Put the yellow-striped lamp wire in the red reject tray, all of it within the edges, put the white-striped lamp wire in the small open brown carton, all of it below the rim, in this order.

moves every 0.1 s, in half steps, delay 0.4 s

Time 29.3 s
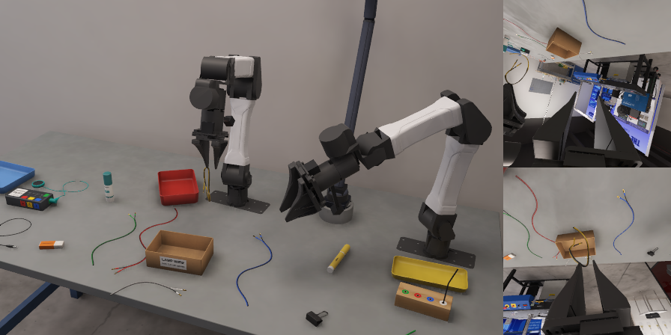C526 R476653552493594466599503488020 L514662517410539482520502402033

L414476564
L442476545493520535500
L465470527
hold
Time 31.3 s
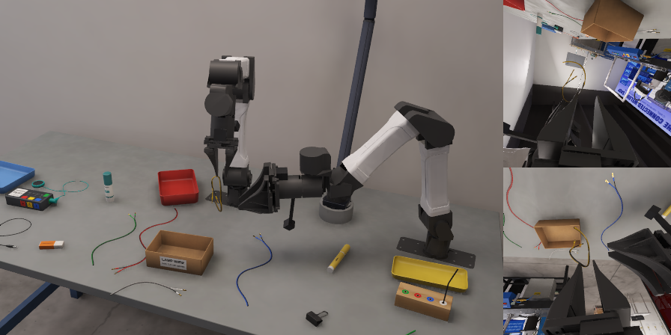C526 R481651541495594465600503495020 L491663533400504502498500400030

L446510508
L451514505
L453516504
L454514503
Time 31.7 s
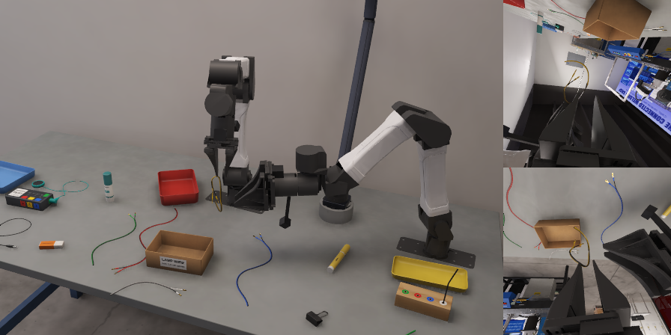C526 R481651541495594465600503495020 L488662535400503502498500400027

L454510503
L463508503
hold
hold
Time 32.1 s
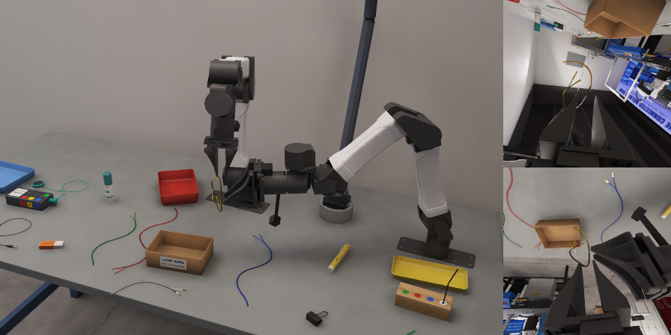C526 R481651541495594465600503495020 L481661535400503502498500400027

L490514503498498496497
hold
L490512503498498496497
L490512503498500496497
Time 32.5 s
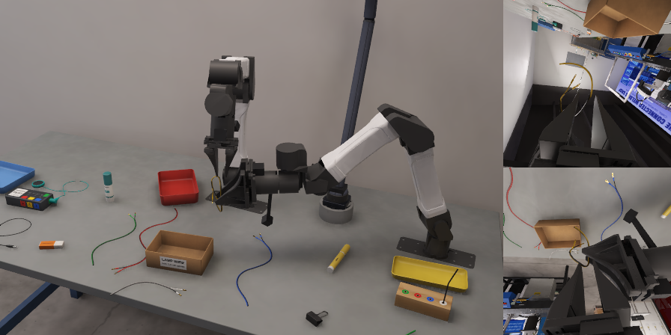C526 R481651541495594465600503495020 L477661535400503501499500400027

L492510502499500498497
L492510502499500498497
L492510502499500498497
L492510502499500498497
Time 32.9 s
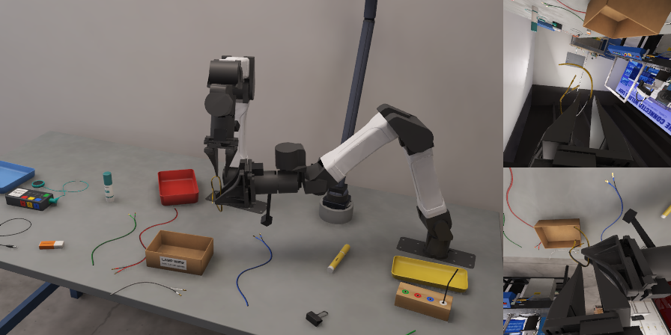C526 R481651541495594465600503495020 L477661535400504501499500400023

L492510502499500498497
L492510502499500498497
L492510502499500498497
L492510502499500498497
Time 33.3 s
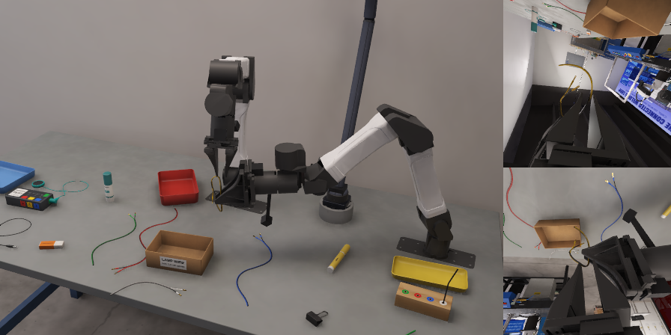C526 R481651541495594465600503495020 L477661536400504501499500400017

hold
L492510502499500498497
hold
L492510502499500498497
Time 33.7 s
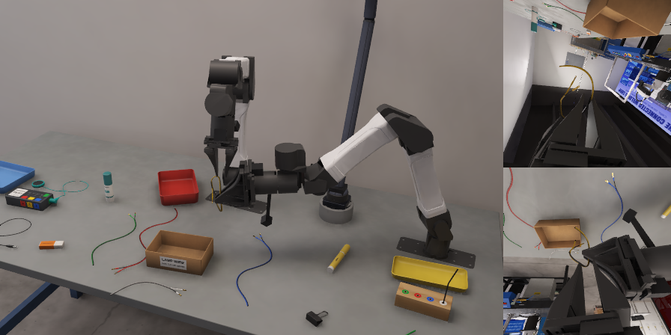C526 R481651541495594465600503495020 L477661536400504501499500400011

hold
hold
hold
hold
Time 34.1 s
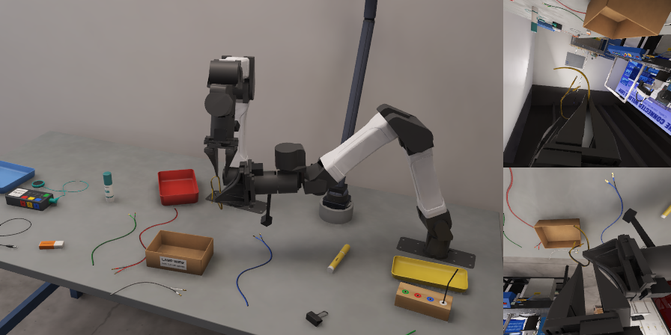C526 R481651541495594465600503495020 L477661536400504501499500400002

hold
R498484501495502503500
R499474512490502503500
R499464516488502504500
R498454519484502504500
R498448521482502505500
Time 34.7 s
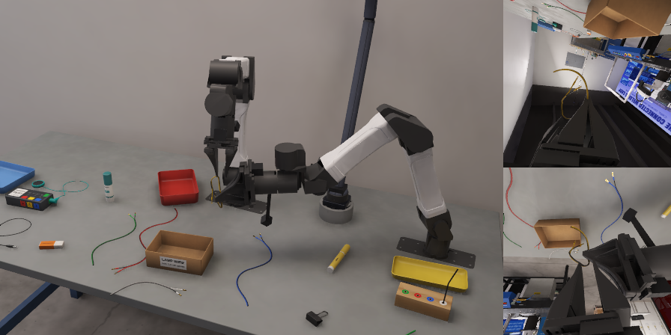C526 R481651541495594465600503495020 L477661536400504501499500400000

R496444522482502505500
R494444523482502505500
R492448524485502506500 L495518489499496494500
R494456523 L496526488
R494464523491500505500
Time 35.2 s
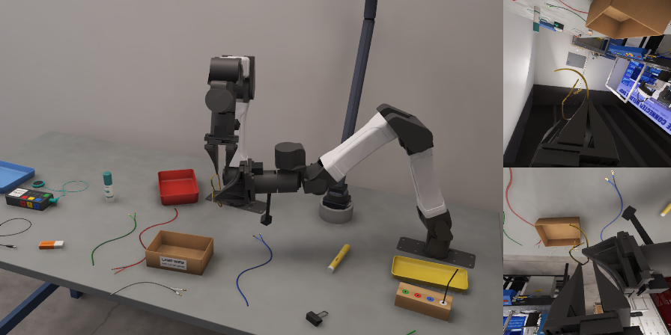C526 R481649541495592462600503495020 L476661536400503502498500400000

hold
hold
hold
hold
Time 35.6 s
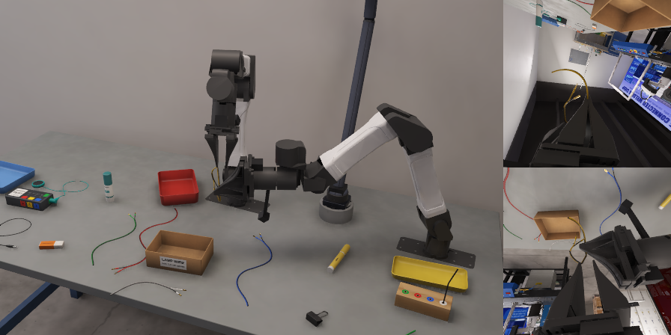C526 R481644541494589456600504494020 L476658537400499503497499400000

hold
hold
hold
hold
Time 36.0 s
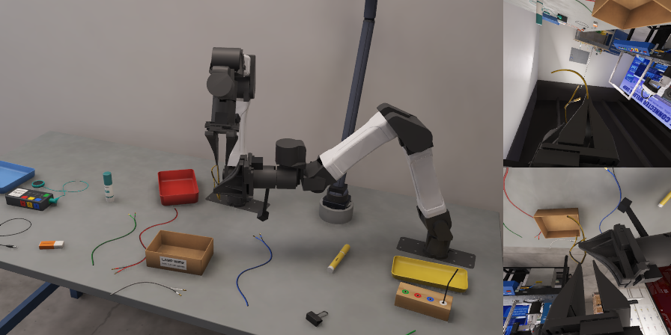C526 R481643542494589454600504494020 L475657538400498503497499400000

hold
R496472522493500504500
R498466521490500503500
R498460521484500504500
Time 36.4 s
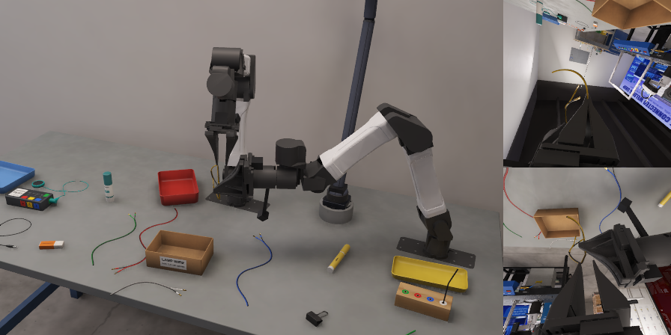C526 R481643542494589454600504494020 L475657538400498503497499400000

R498452519480500506500
R499448521478500505500
R500446518476500506500
R500444518475500504500
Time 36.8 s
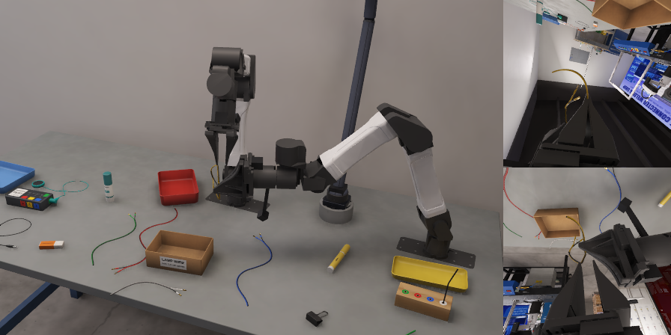C526 R481643542494589454600504494020 L475657538400498504496499400000

R500442518473502505500
R501442520473502505500
R501440520473502505500
R501446520
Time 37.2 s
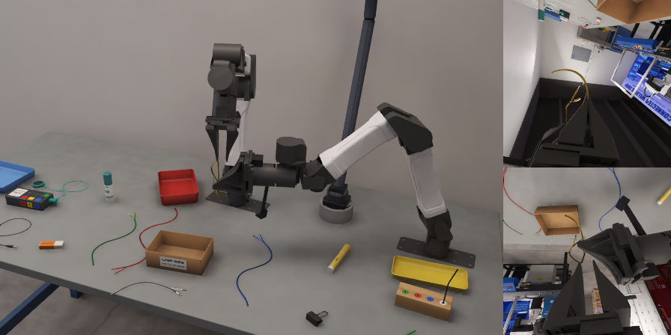C526 R481640543493586450600504494020 L475654539400495505495499400000

hold
hold
hold
hold
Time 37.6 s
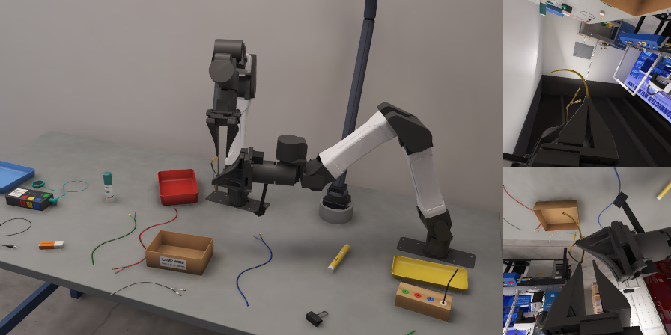C526 R481637543493583445600504494020 L474652540401491506494499400000

R498444519479502504500
R500424527473502505500
R501398533462502506500
R503376541454502508500
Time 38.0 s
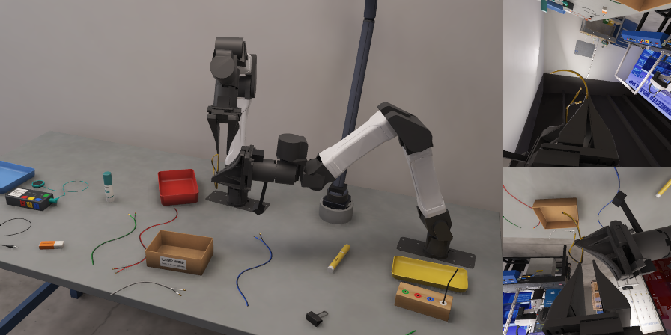C526 R481636544493582444600505494020 L474650540401490507493498400000

R503368546450502508500
R505386540456502507500
R503422528471502504500
R500454518
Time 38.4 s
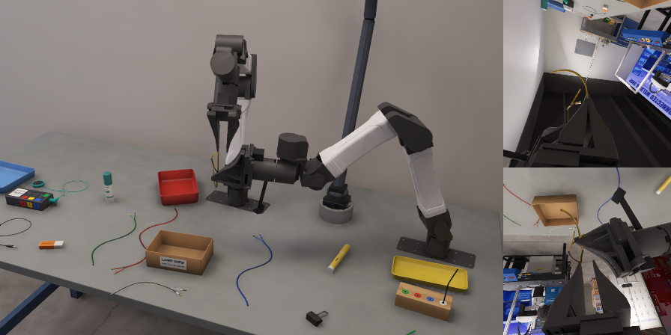C526 R481630544492577437600505493020 L475653539400493505495499400000

R499478512
hold
hold
hold
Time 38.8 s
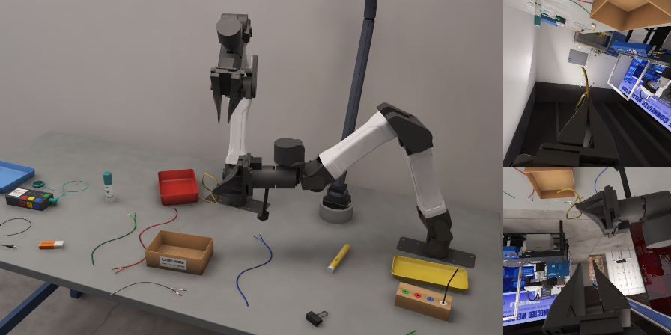C526 R482614549490561422599507492020 L475657537400500503497499400000

hold
hold
hold
hold
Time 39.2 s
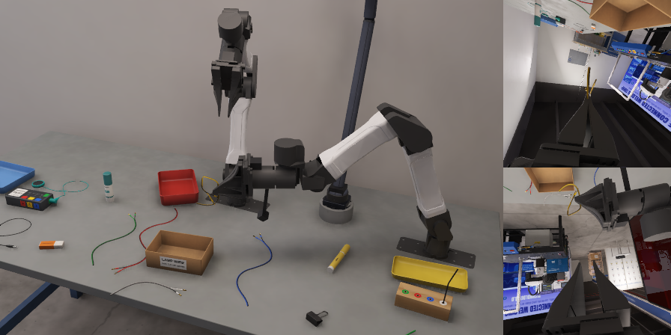C526 R482613549489560421599507492020 L475657537400500502498499400000

hold
hold
hold
hold
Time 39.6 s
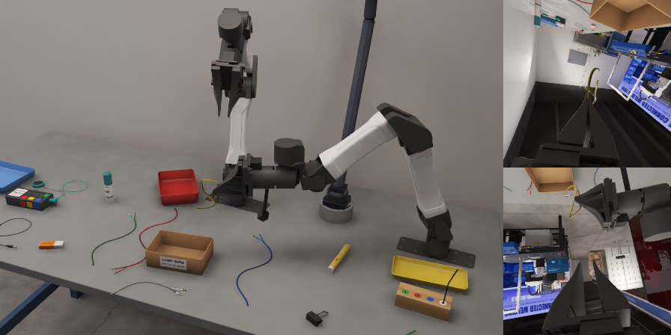C526 R482613549489560421599507492020 L475657537400500502498499400000

hold
hold
hold
hold
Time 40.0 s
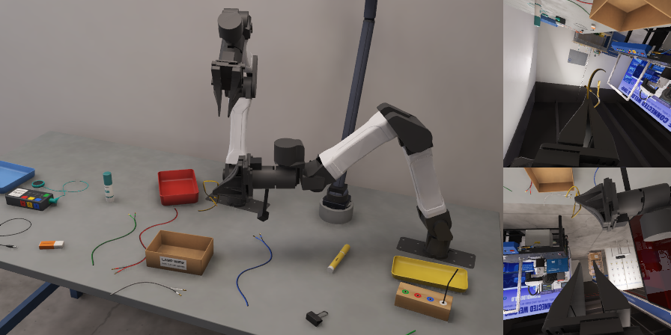C526 R482613549489560421599507492020 L475657537400500502498499400000

R496522493509510491500
R491544478516518483503
R486558469522528473500
R482568460525536465500
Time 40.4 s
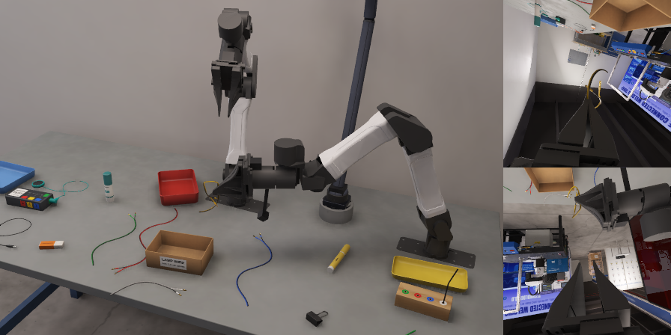C526 R482613549489560421599507492020 L475657537400500502498499400000

R482570460524542459500
R484566464523546457500
R484560470519548454500
R485556474517550455503
